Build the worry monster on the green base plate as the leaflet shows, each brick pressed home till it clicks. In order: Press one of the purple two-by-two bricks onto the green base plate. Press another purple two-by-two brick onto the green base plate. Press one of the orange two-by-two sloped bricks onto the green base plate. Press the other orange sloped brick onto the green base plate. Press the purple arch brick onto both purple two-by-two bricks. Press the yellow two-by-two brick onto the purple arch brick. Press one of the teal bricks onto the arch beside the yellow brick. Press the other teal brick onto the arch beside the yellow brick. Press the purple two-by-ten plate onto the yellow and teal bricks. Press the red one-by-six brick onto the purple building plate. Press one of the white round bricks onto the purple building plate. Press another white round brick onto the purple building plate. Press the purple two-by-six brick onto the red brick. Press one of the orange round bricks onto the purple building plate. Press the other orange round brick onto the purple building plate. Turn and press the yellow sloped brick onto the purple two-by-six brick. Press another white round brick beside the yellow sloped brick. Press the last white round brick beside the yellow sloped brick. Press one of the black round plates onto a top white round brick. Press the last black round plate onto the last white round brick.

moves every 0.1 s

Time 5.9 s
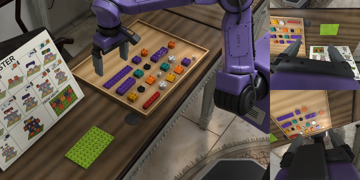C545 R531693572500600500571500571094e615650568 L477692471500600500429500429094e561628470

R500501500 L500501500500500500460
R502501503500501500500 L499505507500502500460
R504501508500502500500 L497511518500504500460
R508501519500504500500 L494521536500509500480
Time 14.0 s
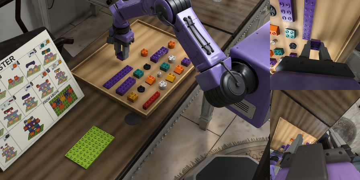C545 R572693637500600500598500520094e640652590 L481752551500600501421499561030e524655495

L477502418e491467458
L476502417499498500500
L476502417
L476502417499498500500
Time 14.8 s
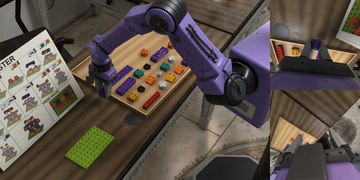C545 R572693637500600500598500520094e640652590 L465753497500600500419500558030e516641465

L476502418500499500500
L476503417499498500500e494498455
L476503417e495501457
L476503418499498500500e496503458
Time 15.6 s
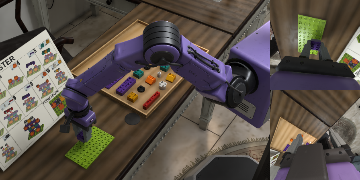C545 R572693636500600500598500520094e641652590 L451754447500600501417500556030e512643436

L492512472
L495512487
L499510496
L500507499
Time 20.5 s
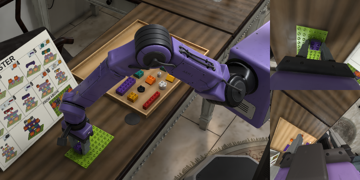C545 R572693637500600500598500520094e640653590 L448763443500600500417500556041e507648439

hold
hold
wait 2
Le502499491
Le502500485
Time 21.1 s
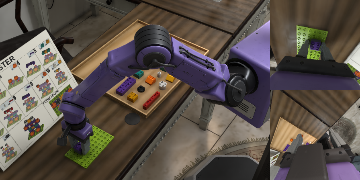C545 R572693637500600500598500520094e640652590 L448763443500600500417500556041e507648438

L501495501
L502486501
L510479510
L523477525
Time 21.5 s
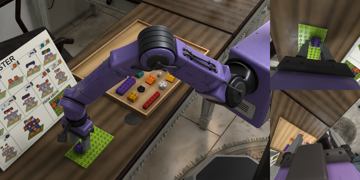C545 R572693636500600500598500520094e641652590 L450758445500600500417500556041e509646435

L537482542
L548489553
L553496558e528475535
L556500560e528478537
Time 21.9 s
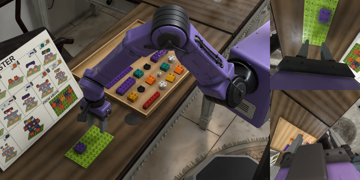C545 R572693637500600500598500520094e641652590 L463754459499600500417500556041e517637444

L556501561e528482538
L557501562e529484536
L557500562501501499500e529487536
L557500562e530489535
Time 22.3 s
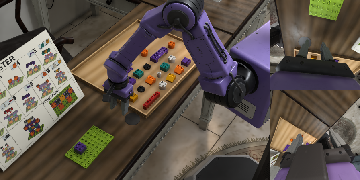C545 R572693637500600500598500520094e640652590 L483753482499600499417500556041e526632457

L557501561e531492534
L556501561e531495533
L556501561e529497530
L556500562e529499528
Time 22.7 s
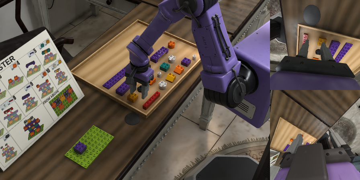C545 R572693637500600500598500520094e640652590 L502753502499600500417500556041e537630469

L557500562e529501528
L557500563
L557500563501501499500
L557501563e524508525
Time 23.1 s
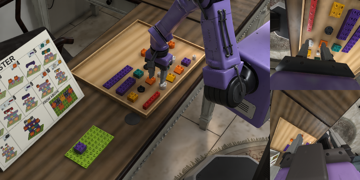C545 R572693637500600500598500520094e641652590 L520753522499600499418500557041e547631479

L557501563e512510522
L557501563e501512520
L556500562e494514520
L554500560e492518522
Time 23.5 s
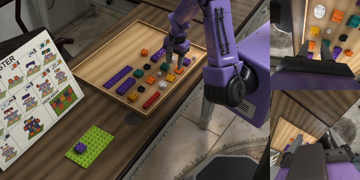C545 R572693637500600500598500520094e641652590 L536753540499600499418500557041e550635487

L548502553e492519522
L538505542e493519521
L525509528e493516517
L513511516e493512511
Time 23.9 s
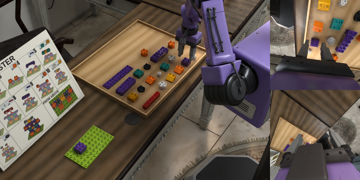C545 R572693637500600500598500520094e641652590 L550754556500600499418500557041e548641495

L505511507e492508506
L501509502e491505502
L500506500500501500500e492502500
hold
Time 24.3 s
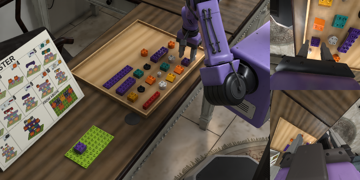C545 R572693637500600500598500520094e641652590 L551757556500600500418500557041e545644497

hold
hold
L500508500
L499514500e495507504
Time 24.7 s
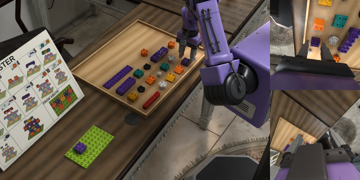C545 R572693637500600500598500520094e641652590 L551758556500600500418500558041e545644497

L499518500e492509506
L499516501e491509505
L500511501501501500500
L500506500501501500460
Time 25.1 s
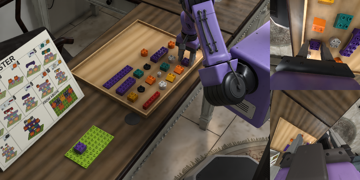C545 R572694637500600500598500520094e641652590 L551762557500600500419500558039e543648499

hold
L500501499500500500500
L500501500
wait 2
L500491500
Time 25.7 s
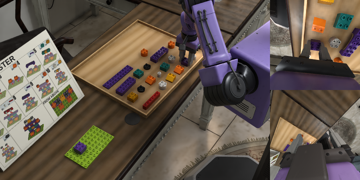C545 R572693637500600500598500520094e640652590 L551762557500600500419500558030e542648499

L498480497
L487471486
L475470472
L460479457
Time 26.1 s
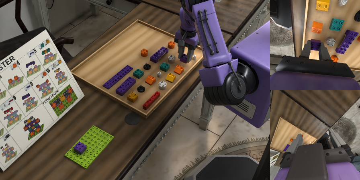C545 R572694637500600500598500520094e640652590 L548755553500600501419499558030e540642493

L450489447
L445497441499499500500
L443499439
L444500438
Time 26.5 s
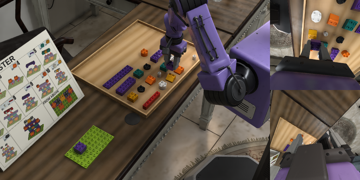C545 R572694637500600500598500520094e640652590 L531751535500600501418500558030e531636478

L444500437
L444501437
L443501438
L443501438499499500500
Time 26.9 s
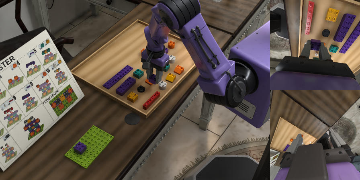C545 R572693637500600500598500520094e640652590 L512751515500600501418500558030e523634460

L443500438e484506442
L443500438e487508442
L442500438499499501500e490511444
L442501438
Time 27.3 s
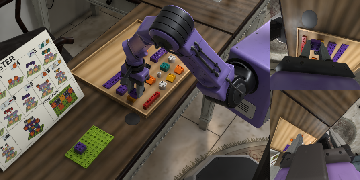C545 R572693637500600500598500520094e641652590 L496751497501600501418500557030e518637440

L442501437
L443501437e502506471
L443501437e504502485
L444501440499499501500e502501494
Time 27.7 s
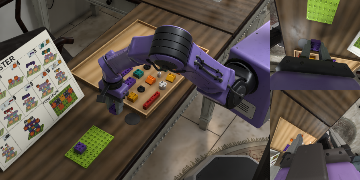C545 R572693636500600500598500520094e641652590 L475751475501600501418500557030e517641428

L447501444e498505493
L457504453e494506496
L467508463e493505501
L480511478e493503507
